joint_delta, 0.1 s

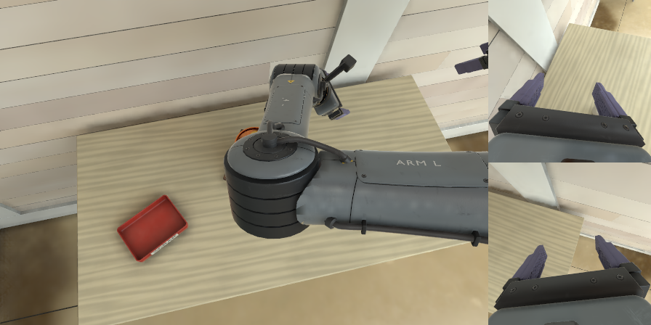R joints -33 -1 -1 138 9 -76 165, 338 -255 266, 49 -2 -87, 8 -100 6, 94. L joints 76 55 -111 103 -26 13 -148, 451 139 265, 7 -68 -73, -96 14 -23, 94. Torso joints 642. Base. Camera 165 598 955, 34 -22 -92, -55 -84 0

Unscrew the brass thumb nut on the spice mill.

R500501499499501501501500 L524517499503455489521460 B500500500
